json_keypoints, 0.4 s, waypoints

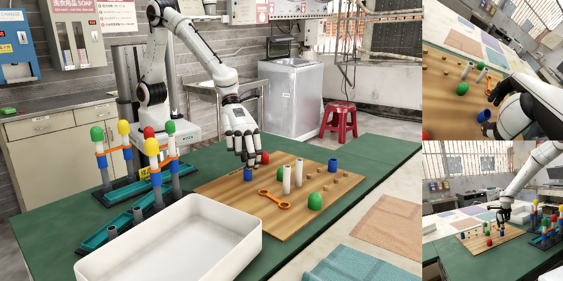R 659 105 898, 6 -1 -100, 96 -27 6, 52, tips 22 30 176, 34 103 178, 9 103 178, -14 57 93, -30 56 84. Base. Camera 1417 -451 1317, -82 46 -34, 50 86 -6
{"arm": {"points": [652.3, 107.0, 1018.1, 625.0, 115.2, 896.2, 693.8, 95.5, 900.5], "thumb": [21.5, 30.0, 176.3], "index": [33.5, 102.8, 177.6], "middle": [9.0, 103.1, 177.7], "ring": [-14.1, 57.3, 93.3], "little": [-30.3, 55.6, 84.2]}, "base": [0.0, 0.0, 0.000]}

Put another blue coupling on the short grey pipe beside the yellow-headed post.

{"arm": {"points": [651.9, 105.4, 1009.5, 626.5, 114.4, 887.8, 691.2, 96.8, 891.6], "thumb": [21.3, 33.7, 176.2], "index": [33.6, 98.8, 177.7], "middle": [9.0, 99.0, 177.8], "ring": [-14.4, 57.4, 93.5], "little": [-29.6, 55.4, 84.5]}, "base": [0.3, -0.2, 0.000]}
